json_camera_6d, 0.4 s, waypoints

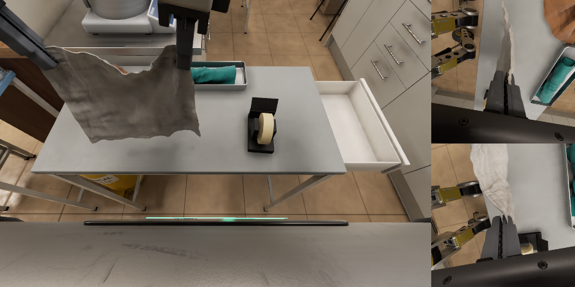R -47 -126 266, -20 46 86, 0 -88 47, 2. L -252 -126 267, 24 46 86, 1 -88 47, 2. Base. Head 0 62. Camera 1253, 0 -47 -88
{"right": {"position": [-0.047, -0.126, 0.266], "rotation": [-0.979, -0.098, -0.179, 0.003, -0.883, 0.469], "gripper": 0.002}, "left": {"position": [-0.252, -0.126, 0.267], "rotation": [-0.970, 0.109, 0.216, 0.005, -0.883, 0.469], "gripper": 0.002}, "base": [0.000, 0.000, 0.000], "head": [0.002, 1.083]}

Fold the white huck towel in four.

{"right": {"position": [-0.042, -0.121, 0.263], "rotation": [-0.979, -0.098, -0.179, 0.002, -0.883, 0.469], "gripper": 0.005}, "left": {"position": [-0.250, -0.121, 0.265], "rotation": [-0.970, 0.110, 0.215, 0.004, -0.883, 0.469], "gripper": 0.000}, "base": [0.000, 0.000, 0.000], "head": [0.005, 1.081]}
